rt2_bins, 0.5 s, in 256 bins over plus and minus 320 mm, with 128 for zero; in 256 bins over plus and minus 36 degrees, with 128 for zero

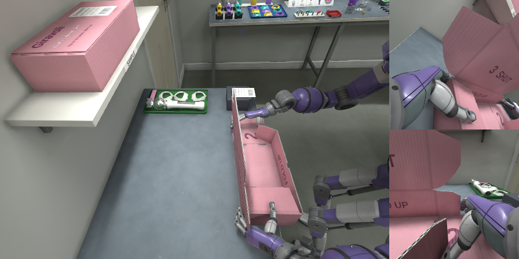R 516 39 819, 7 60 -80, 98 13 18, 96, tips 17 -28 114, 16 120 115, 3 117 118, -13 117 115. L 370 392 872, 34 -88 -34, -89 -42 18, 85, tips 35 4 123, 21 -95 125, 4 -97 125, -13 -98 122. Base. Camera 374 705 1552, 37 -58 -73, -88 -48 -6

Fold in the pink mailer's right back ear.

0 125 126 129 129 124 125 45 129 137 130 128 123 130 128 125 129 128 126 129 128 128 128 128 128 128 39 128 128 128 128 128 128 128 128 128 128 128 128 128 128 128
